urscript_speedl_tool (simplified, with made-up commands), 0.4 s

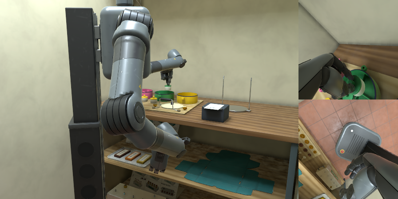R 47 493 1036, 1 36 93, -24 91 -35, 35, tips 17 21 124, 26 72 125, 6 73 124, -15 73 121. L 128 275 1808, 0 100 -1, 47 -1 -88, 0, tips 16 -34 124, 24 -57 125, 6 -45 64, -14 -42 57. Base. Camera 1244, 0 21 98, 100 1 0

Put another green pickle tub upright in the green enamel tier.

right: speedl(in_tool([0.000, 0.000, 0.000, 0.00, 0.00, 0.00]), a=5)
right: rq_move(163)
right: set_thumb([0.000, 0.000, 0.000])
right: set_index([0.000, 0.000, 0.000])
right: set_middle([0.000, 0.000, 0.000])
right: set_ring([0.000, 0.000, 0.000])
left: speedl(in_tool([0.026, -0.011, -0.001, 0.00, 0.00, 0.00]), a=5)
left: rq_move(255)
left: set_thumb([-0.002, 0.007, 0.001])
left: set_index([0.000, -0.008, 0.003])
left: set_middle([0.000, 0.000, 0.000])
left: set_ring([0.000, 0.000, 0.000])
set_base([0.000, 0.000, 0.000])
